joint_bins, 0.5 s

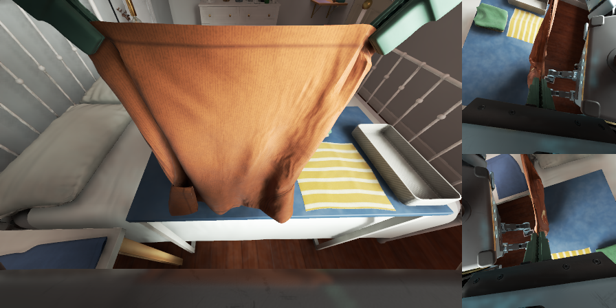R joints 137 44 -52 108 -49 96 -6, 372 -130 1195, -5 58 -82, 100 0 -6, 3. L joints 149 48 -69 108 -43 87 -11, 372 120 1196, -4 -58 -82, -100 -1 5, 3. Torso joints 338. Base. Head 0 52. Camera 212 0 1232, 62 0 -78, 0 -100 0

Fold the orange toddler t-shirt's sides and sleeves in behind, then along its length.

122 115 119 124 113 121 125 8 117 137 126 125 122 135 112 8 128 128 128 128 128 128
